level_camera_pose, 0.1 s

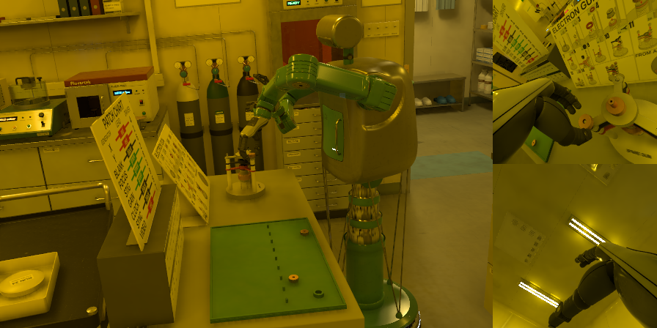R -2 354 2053, -91 -36 -22, 35 -93 8, 96, tips 15 -12 123, 21 106 124, 4 106 125. L -25 530 1719, 0 100 0, 66 0 75, 40, tips 16 -17 125, 24 -72 125, 7 -72 125. Base. Camera 702, -2 31 95, 100 8 0
R500589763409464478535407508096t500500500i500500500m500500500 L494632680500600500566500575040t500500500i500500500m500500500 B500500500

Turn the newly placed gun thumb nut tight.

L493632677500600500566500575037t498496500i500499500
